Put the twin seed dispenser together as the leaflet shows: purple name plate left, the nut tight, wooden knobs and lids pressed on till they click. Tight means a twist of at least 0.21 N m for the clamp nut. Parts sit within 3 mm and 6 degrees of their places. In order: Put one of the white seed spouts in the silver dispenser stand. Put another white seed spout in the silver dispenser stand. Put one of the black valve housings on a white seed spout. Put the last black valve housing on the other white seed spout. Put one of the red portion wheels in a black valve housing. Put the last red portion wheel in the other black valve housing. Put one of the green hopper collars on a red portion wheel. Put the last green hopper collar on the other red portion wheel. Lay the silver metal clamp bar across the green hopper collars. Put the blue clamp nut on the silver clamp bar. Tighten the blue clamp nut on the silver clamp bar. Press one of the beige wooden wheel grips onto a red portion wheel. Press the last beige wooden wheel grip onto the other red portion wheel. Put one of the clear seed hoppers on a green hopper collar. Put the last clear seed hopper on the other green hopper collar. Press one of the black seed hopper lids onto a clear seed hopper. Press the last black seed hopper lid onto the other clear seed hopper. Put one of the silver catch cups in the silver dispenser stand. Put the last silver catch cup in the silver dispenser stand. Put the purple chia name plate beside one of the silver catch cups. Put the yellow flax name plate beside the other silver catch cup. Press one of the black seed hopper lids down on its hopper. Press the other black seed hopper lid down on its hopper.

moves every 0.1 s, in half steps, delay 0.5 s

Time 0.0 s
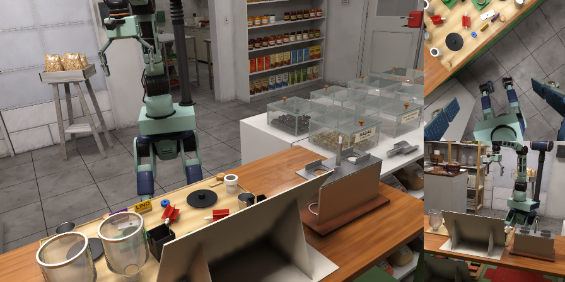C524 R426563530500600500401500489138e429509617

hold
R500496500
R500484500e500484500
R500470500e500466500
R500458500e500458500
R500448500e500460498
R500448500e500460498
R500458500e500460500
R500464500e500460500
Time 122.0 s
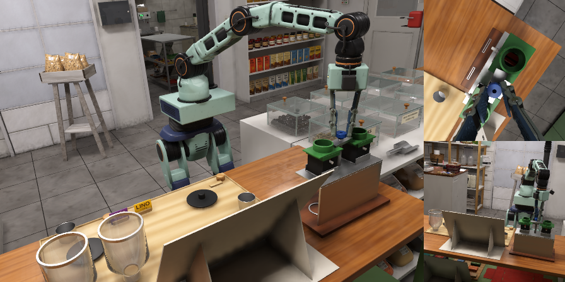C524 R586602469499600501597501476027e528528534

R503500502500604500500
R503500502500602500500
R503500502500604500500
R503500502500604500500
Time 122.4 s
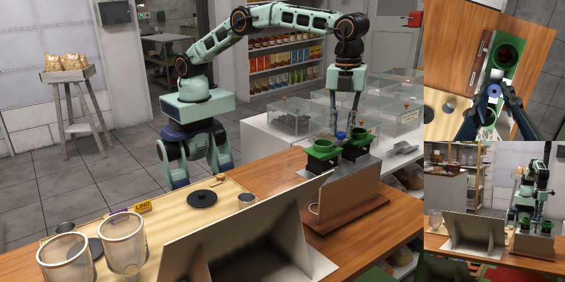C524 R586603469500600501584501445027e528528534

R503500502500606500500
R503498502500602500500e516504512
R503498502500604500500
R503498502500604500500
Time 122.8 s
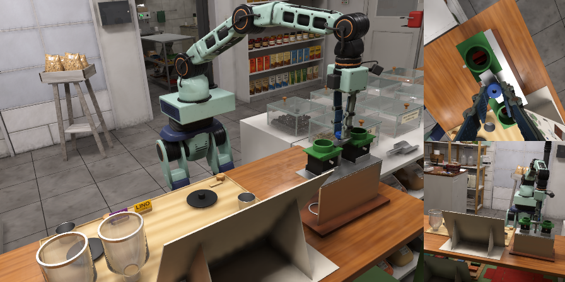C524 R586603469500600501519501402027e530528536

R503498502500604500500
R503498502500606500500
R503498502500606500500
R505498503500604500500
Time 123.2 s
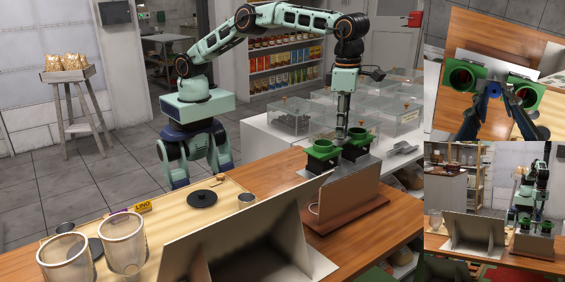C524 R586603469500600501443501418027e532528538

R505498503500604500500
R505498503499604502500
R505498503499604502500
R505498503500604500500
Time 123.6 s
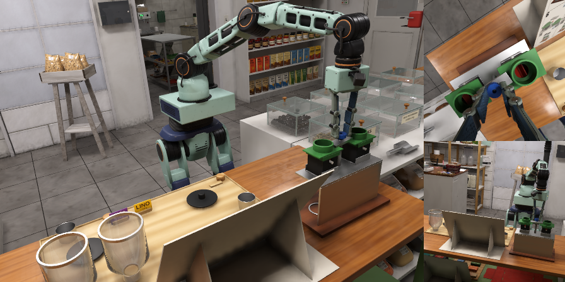C524 R586603469500600501401500484027e534529539

R505498503500604500500
R505498503500602500500
R505498503500604500500e513510509
R505498503500604500500
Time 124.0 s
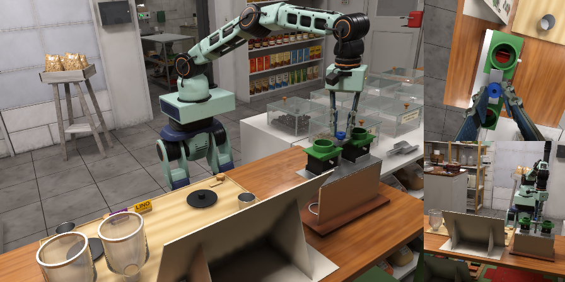C524 R586603469500600501420499559027e536530540

R505498503500602500500
R505498503500598500500
R505496503500562500500
hold
